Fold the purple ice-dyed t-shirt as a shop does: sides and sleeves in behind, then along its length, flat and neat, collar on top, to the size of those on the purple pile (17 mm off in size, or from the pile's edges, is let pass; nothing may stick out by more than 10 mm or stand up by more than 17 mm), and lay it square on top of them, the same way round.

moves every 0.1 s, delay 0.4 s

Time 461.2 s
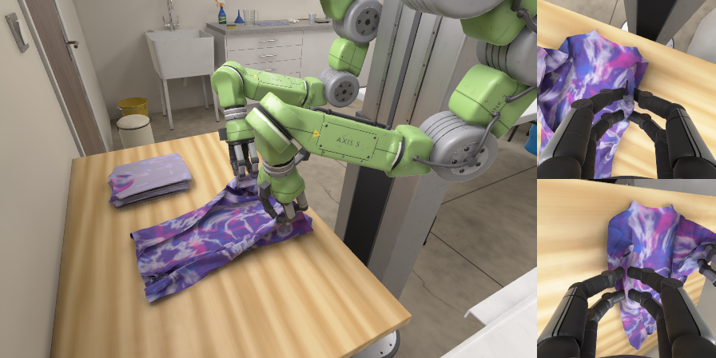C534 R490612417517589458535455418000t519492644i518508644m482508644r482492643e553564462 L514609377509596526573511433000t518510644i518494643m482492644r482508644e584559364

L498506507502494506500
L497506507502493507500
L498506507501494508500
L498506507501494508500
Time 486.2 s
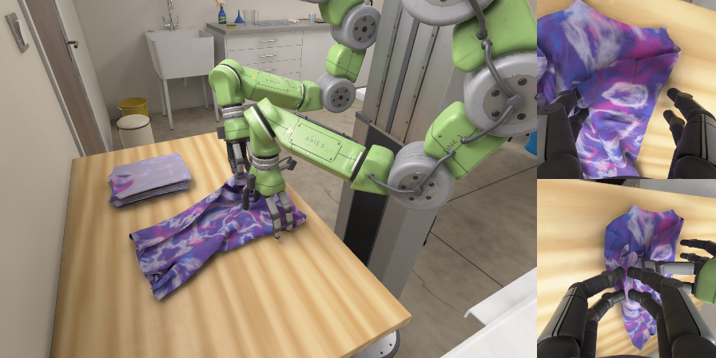C534 R489612420517591462538458418000t519492644i518508644m482508644r482492643e552568462 L504624391502600497561496421113t518564647i518435647m482435647r482565647e571570358

R499500502 L499498502497500498500t500493501i500511501m500511501r500489501
R500500500 L500500500500500500500t500498500i500500499m500501500r500500499
Lt500497500i500500499m500501500r500499500
Lt500492501i500512501m500513501r500487501
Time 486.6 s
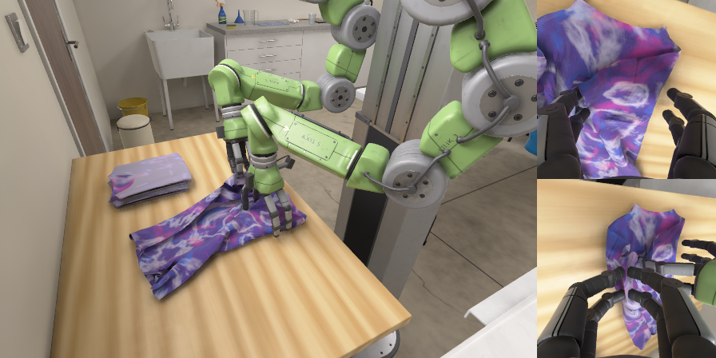C534 R488612421517591461537458417000t519492644i518508644m482508644r482492643e552568461 L504624392504600495561494421114t518565647i518435647m482436647r482565647e569570359

Lt500481501i500529501m500529500r500471501
Lt500475500i500538499m500538498r500462499
Lt500505498i500492498m500491498r500508498
Lt500515498i500478498m500476498r500522498
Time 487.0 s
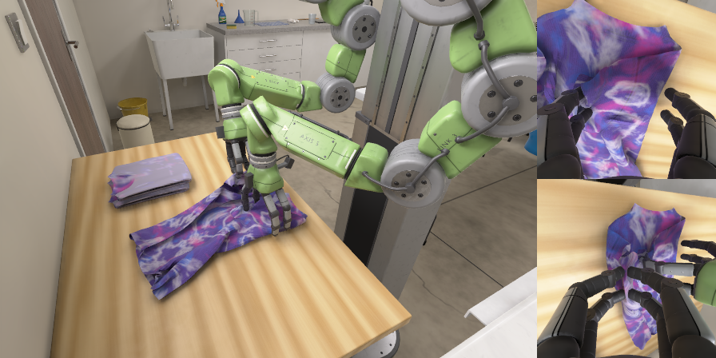C534 R488612421517591462537458417000t519492644i518508644m482508644r482492643e551568461 L504624392504600495561493421107t518561647i518439647m482440647r482562647e569570359

Li500473499m500472499
hold
hold
Lt500501500m500498500r500502500
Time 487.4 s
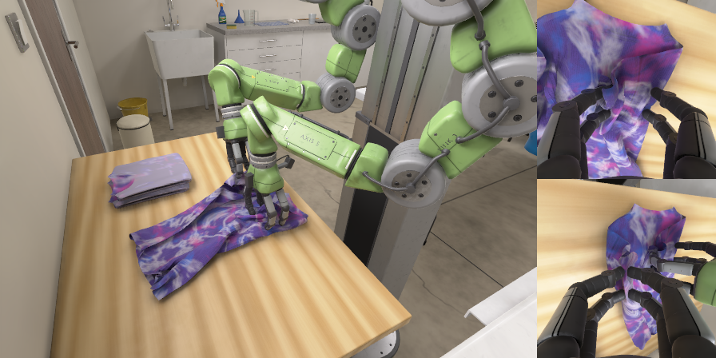C534 R488612421517591462538458417000t519492644i518508644m482508644r482492643e551568461 L504624392504600495561493421071t518547648i518460648m482461648r482539648e569570359

hold
hold
hold
R500499501501500500500e501494501 L498499503498500499500e493493503
